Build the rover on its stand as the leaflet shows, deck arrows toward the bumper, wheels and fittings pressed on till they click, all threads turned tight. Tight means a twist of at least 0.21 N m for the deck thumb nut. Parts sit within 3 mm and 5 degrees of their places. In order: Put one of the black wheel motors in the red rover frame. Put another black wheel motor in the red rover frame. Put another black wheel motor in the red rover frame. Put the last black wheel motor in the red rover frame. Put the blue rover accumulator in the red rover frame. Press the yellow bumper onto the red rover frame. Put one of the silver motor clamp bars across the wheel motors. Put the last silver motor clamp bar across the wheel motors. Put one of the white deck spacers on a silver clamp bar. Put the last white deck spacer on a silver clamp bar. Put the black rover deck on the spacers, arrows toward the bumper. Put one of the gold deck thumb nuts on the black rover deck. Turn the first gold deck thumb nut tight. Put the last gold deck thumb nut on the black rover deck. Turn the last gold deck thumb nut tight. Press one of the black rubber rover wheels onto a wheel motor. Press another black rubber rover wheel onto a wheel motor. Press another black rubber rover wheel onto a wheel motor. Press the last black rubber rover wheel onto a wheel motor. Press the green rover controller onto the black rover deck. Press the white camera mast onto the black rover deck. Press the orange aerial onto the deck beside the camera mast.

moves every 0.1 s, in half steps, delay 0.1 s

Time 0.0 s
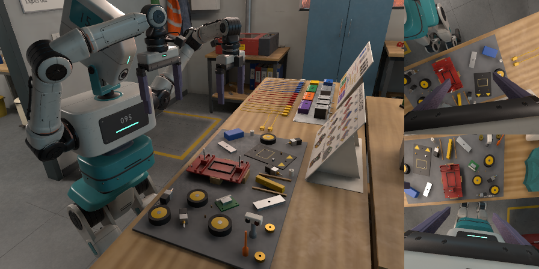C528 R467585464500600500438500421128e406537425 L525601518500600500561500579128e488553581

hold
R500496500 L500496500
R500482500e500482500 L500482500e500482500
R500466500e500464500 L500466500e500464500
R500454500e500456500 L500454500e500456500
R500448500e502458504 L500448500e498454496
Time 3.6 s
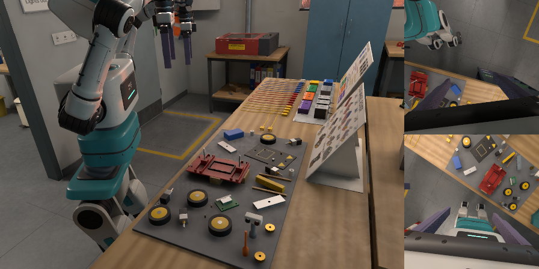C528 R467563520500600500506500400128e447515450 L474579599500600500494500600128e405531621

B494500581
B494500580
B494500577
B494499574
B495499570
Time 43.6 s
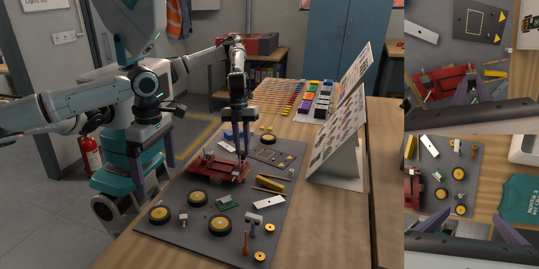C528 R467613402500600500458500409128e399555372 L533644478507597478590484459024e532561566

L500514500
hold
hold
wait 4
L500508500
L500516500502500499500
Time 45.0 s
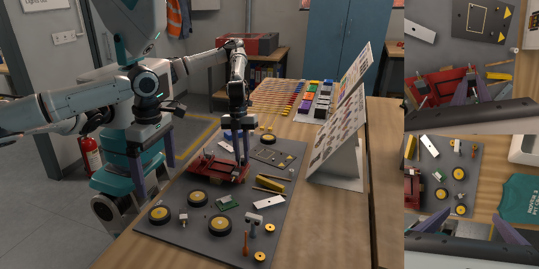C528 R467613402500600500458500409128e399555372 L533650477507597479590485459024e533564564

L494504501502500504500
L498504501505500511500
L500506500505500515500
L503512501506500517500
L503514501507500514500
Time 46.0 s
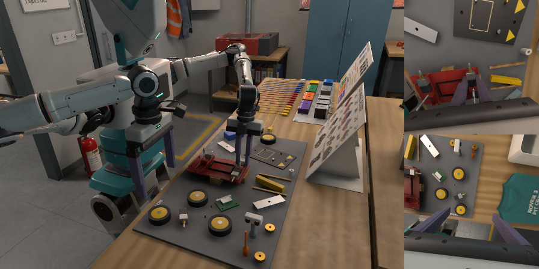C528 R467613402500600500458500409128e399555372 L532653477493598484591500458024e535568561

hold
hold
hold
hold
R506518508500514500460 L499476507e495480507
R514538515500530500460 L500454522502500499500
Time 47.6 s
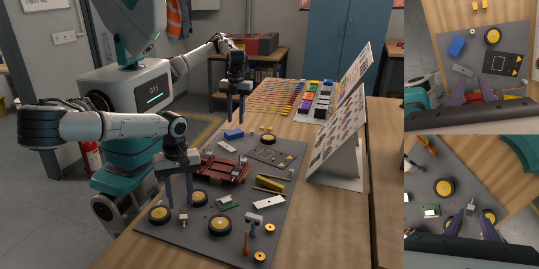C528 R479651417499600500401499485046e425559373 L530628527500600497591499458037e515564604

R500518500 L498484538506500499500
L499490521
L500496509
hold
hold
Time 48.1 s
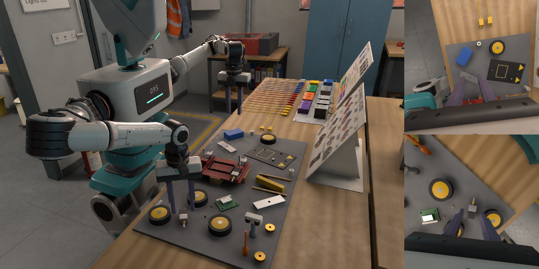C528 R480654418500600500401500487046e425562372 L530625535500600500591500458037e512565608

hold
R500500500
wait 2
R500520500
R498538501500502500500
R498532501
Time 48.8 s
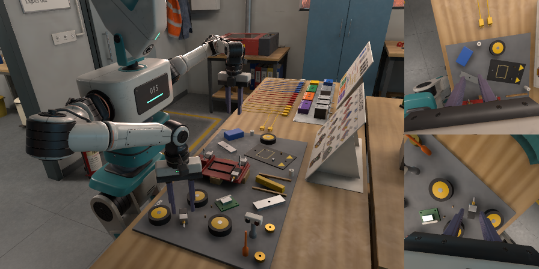C528 R480657418500600500401500487046e427564372 L530625535500600500591500458037e512565607

R500516500
R500506500
hold
hold
R500500500500500500460
R500500500500500500460
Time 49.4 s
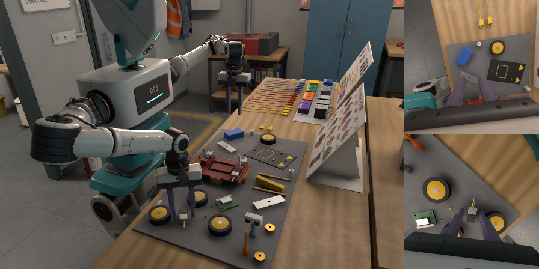C528 R479660418500600500401500488046e427565372 L530625535500600500591500458037e512565607

R500500500500500500460
R500500500500500500460
R500500500500500500475
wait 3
R500490500
R501480502
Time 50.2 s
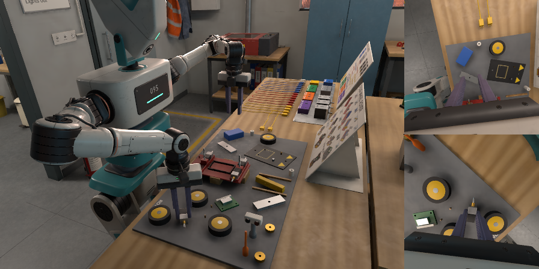C528 R479660418500600500401500488024e427565372 L530625535500600500591500458037e512565607

R503466510500502500500
R504458522502506499500
R512464554500514496500
R520478584499522494500e570466535
R525484603498526492500
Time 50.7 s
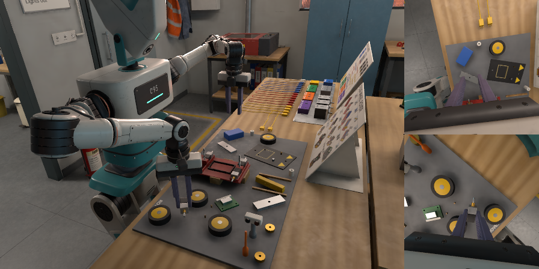C528 R481651426502600499400502496024e434558376 L530625535500600500591500458037e512565607

R528482609498528492500
R526484610500530491500
R526484610500530491500e586470579
R526484610500530491500e581470590
R524484606500530491500e571476593
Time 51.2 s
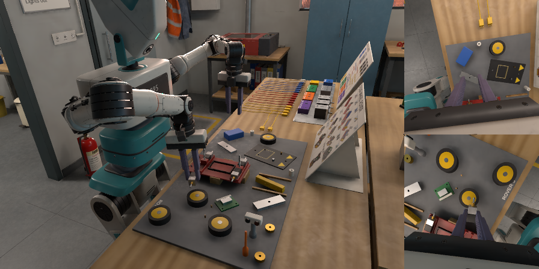C528 R488647456509599496403510522024e460550397 L530625535500600500591500458037e512565607

R521486594501526493500e555482582
R516490576501520493500e539486572 L500500500
R512502548502512495500e525496548
R507512523501506497500
R503510507
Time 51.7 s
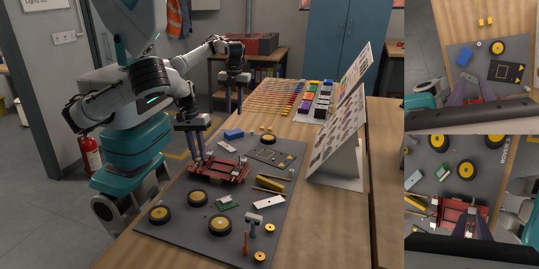C528 R493646476514599493410515540024e470547414 L530625535500600500591500458037e512565607

R501504502
hold
hold
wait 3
R498508501500502500500
R496514502
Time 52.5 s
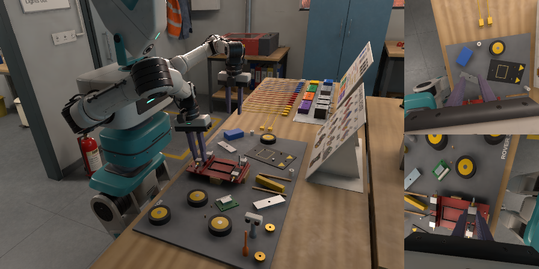C528 R493647477514599493410515541024e471548415 L530625535500600500591500458037e512565608

R500514504500502500500
R501510506
R502510504
R501510502
R499506503503500501500
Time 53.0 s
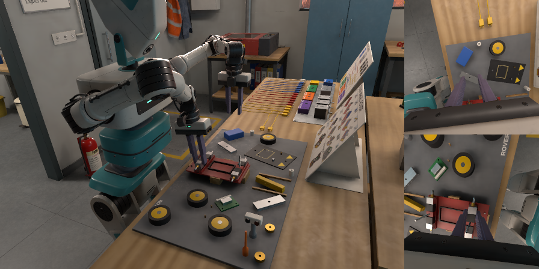C528 R493651478514599493411515542024e472550416 L530625535500600500591500458037e512565608

R495502504504500503500
R496504502504500509500
R500508500507500514500
R499512498508500516500
R499512498507500514500
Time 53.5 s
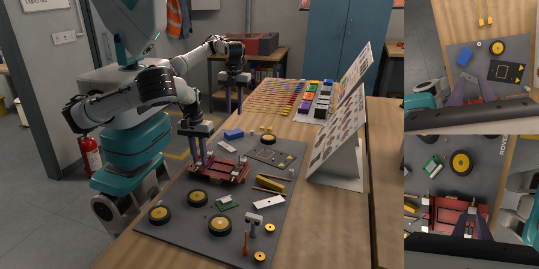C528 R492653478504600498410505542024e473554413 L530625535500600500591500458037e512565608

R499508498504500509500
hold
hold
R500502500500500500513
hold
hold
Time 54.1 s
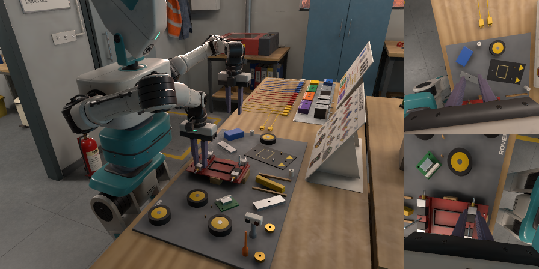C528 R492654478500600500409500542024e473557411 L530625535500600500591500458037e512565608

hold
R500500500
hold
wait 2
R498478492 L502516513500512500535
R493458481 L501532526500528500500
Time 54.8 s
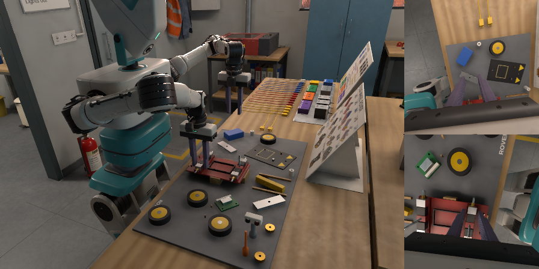C528 R492653478500600500409500542037e472556411 L530625535500600500590500457037e511566608

R483458450 L500548538500542500500
R472466418 L501558544500550500500
R468468400e420482416 L502564546500554500500
R465468395e409486417 L503566547500554500500
R463468394e400496419 L501564544500548500500
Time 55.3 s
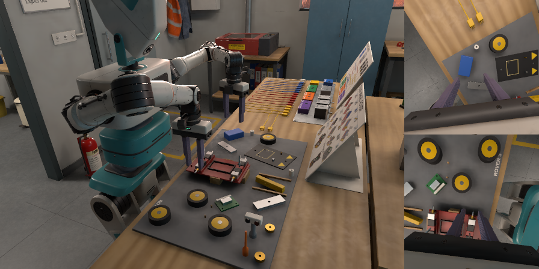C528 R486643459501600501409501542037e454551391 L531640546500600500564500423072e503577618

R463466394e394504426 L500558533499538498500
R464466391e388512436 L501546520501522497500
R464468391e386518446 L501532506502508499500
R464468391 L500516500
R466466392 L502504499500500500500
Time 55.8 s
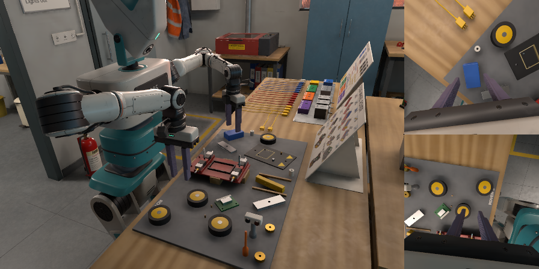C528 R476633429501600501409500542037e422555373 L531653553500600500544500410072e499581620

R467468398 L500500500
R469472408
R475478425
R482484444
R489488463
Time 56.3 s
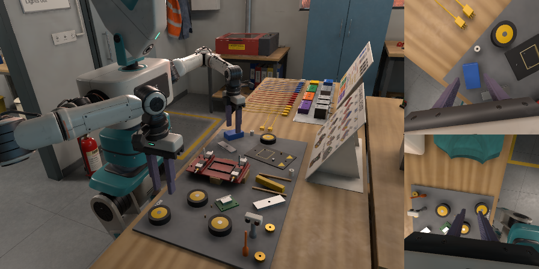C528 R468626406501600501409500542037e401564369 L531653553500600500544500410072e498581620

R495494480
R500498491
hold
R500500500
hold
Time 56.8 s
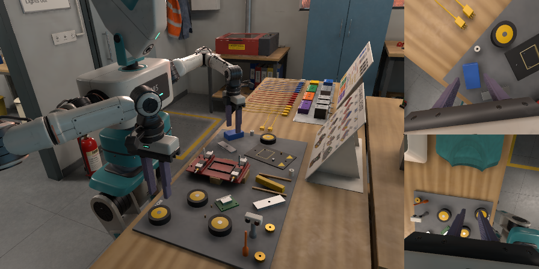C528 R467625402500600500409500542037e400565369 L531653553500600500544500410072e498581620

hold
hold
L501516502
L503530501
L503530501
L502524499
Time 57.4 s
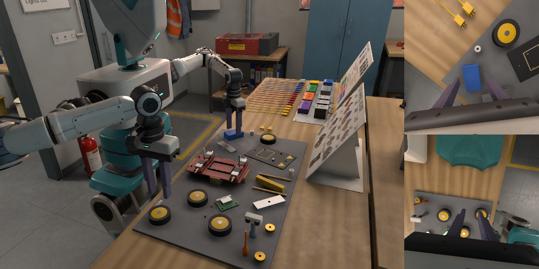C528 R468625402500600500409500542037e400565369 L531658553500600500544500410072e499581620

L500516500
L500510500
hold
L500502500
L500500500500500500460
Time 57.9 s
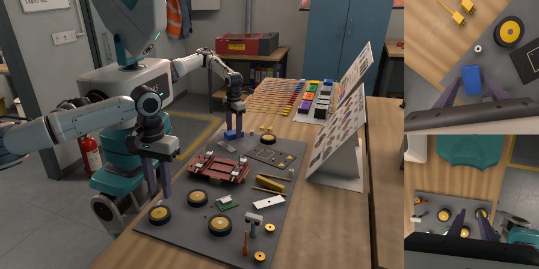C528 R467625402500600500409500542037e400565369 L531660553500600500544500410072e499582620

L500500500500500500460
L500500500500500500460
hold
L500500500500500500460
L500500500500500500460
L500500500500500500490
L500500500500500500490
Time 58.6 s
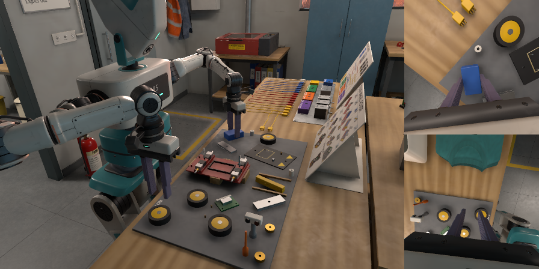C528 R467625402500600500409500542037e400565369 L531660553500600500544500410049e499582620

L500500500500500500490
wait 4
L500490500
L498480496500502500500
L495474480502508499500
L491472458502514499500
L483472433502522499500e559462452
L477474411504530498500e577450430
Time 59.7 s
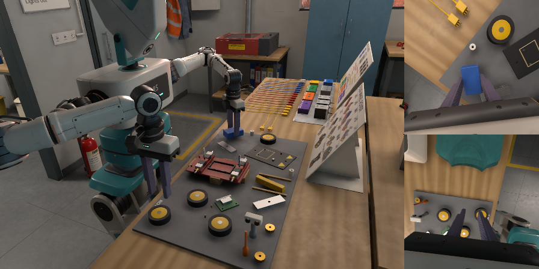C528 R468625402500600500409500542037e400565369 L530655546500600501537501407049e507577614

Re499494503 L474474399504534498500e583444409
L473472393504536498500e578448394
L473470393503538496500e566448387
L472472391501538497500e552454382
L474472390502536499500e541460376
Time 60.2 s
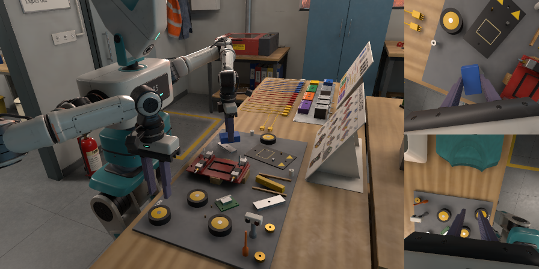C528 R468625402500600500409500542037e400564369 L523648518504600505504505400049e527562585

L474472390502536499500e529468375
L472472391503538496500e517474379
L473474393503536496500e508482383
L476480403502532499500e499486396
L479490419502528499500e494492414
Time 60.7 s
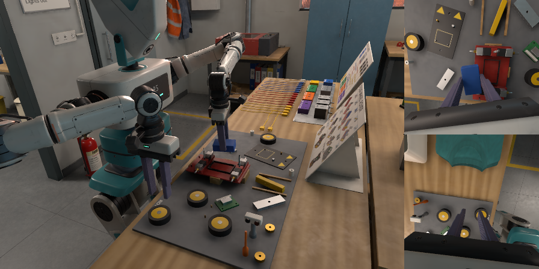C528 R467625402500600500409500542037e400564369 L516641489508599507470509405049e532556551

L487514444499520498500e496506440
L494534469499512498500
L498536487
L501528497
L498514501
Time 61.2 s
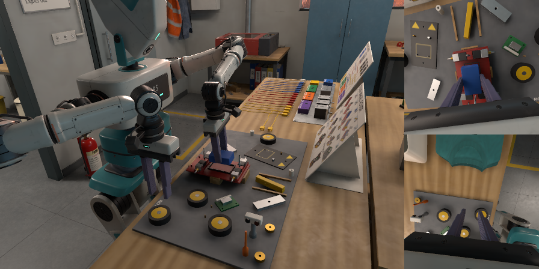C528 R468625402500600500409500542037e400564369 L513646478509599507458510410049e532559541

hold
hold
hold
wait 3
L502506499
L504512498
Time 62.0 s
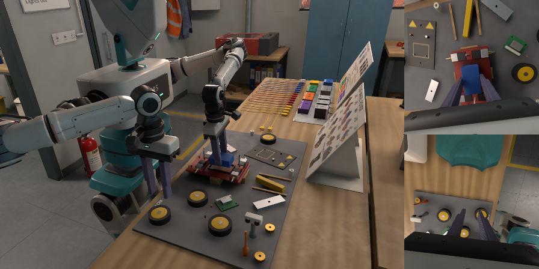C528 R467625402500600500409500542037e400564369 L513648478510599506458510410049e532560541

L502516499
L500514500
L496508497
L492502497
L495502498495500504500
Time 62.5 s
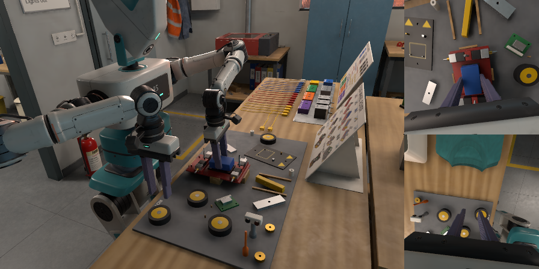C528 R468625402500600500409500542037e400564369 L513651477510599506458510410049e532562540

L500506500492500511500
L503510501491500513500
L503512501494500510500
L503506501496500506500
hold
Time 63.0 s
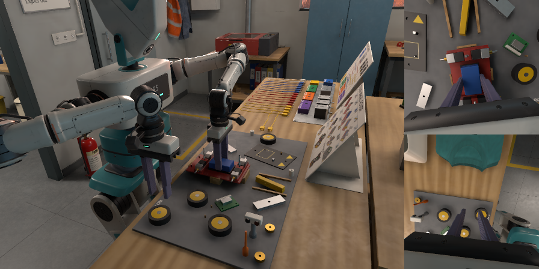C528 R467625402500600500409500542037e400564369 L513654477500600500457500410049e534566547

hold
hold
L501502502500500500513
hold
hold
hold
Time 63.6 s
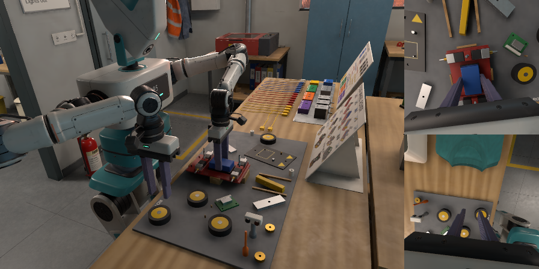C528 R467625402500600500409500542037e400564369 L513654478500600500457500410062e534566547

hold
hold
L499472498
L505444496500496500540e492466506
L521432488501480502540
L541434478503462505540
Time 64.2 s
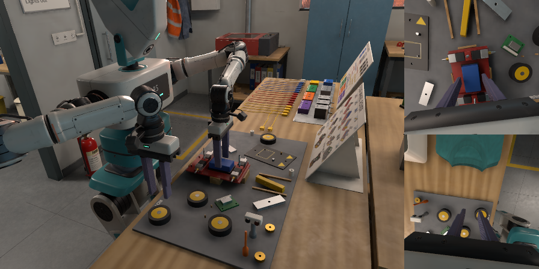C528 R467625402500600500409500542037e400564369 L514646477500600500460500408063e533561548

L557454471502450508540
L564474467502444508533
L567484464502440508500e498500477
L566486462499440507500e497498475
L567486464498440505500e498504477
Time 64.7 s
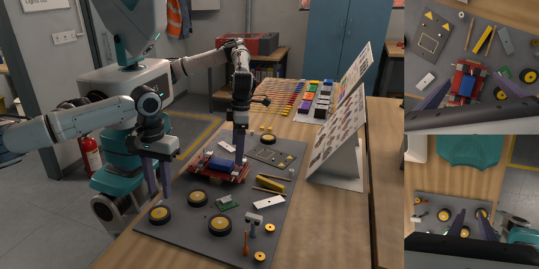C528 R468625402500600500409500542037e400564369 L530636468492600499510500401128e532560543

L569486463496440506500e497506475
L568484461495440507500
L566488462496442506500
L560510467495450504500
L549536472495460504500
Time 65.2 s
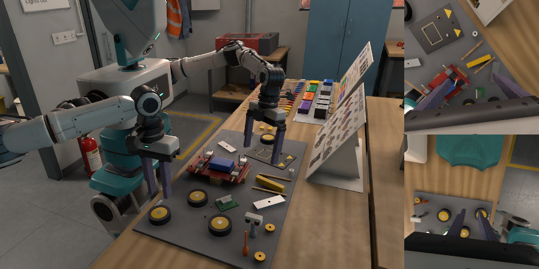C528 R467625402500600500409500542037e400564369 L549633458488599491562500421128e531564535

L530554484496476502500
L512564492499490498500e504526494
L504568498e503522496
L502564499
L500548500500500500500
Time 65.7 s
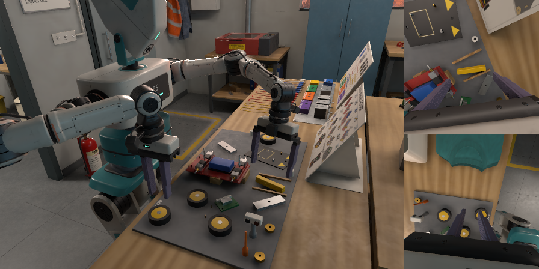C528 R467625402500600500409500542037e400564369 L554649455488599488573500432128e532572532

L500528500
L500512500
hold
hold
L500500500
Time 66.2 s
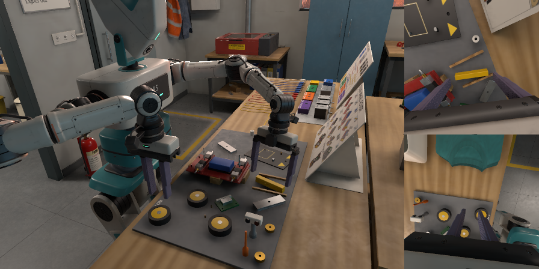C528 R467625402500600500409500542037e400564369 L554654455488599487574500432128e533574531

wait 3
L501516502
L501530502
L503530501
L502520499
L500514500500498500500
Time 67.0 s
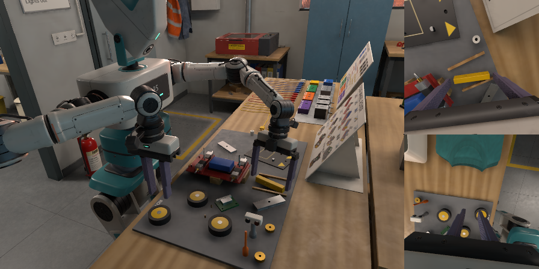C528 R468625402500600500409500542037e400564369 L554660456488599488573500432128e533577531

L500510500
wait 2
L500500500500500500460
L500500500500500500460
L500500500500500500460
hold
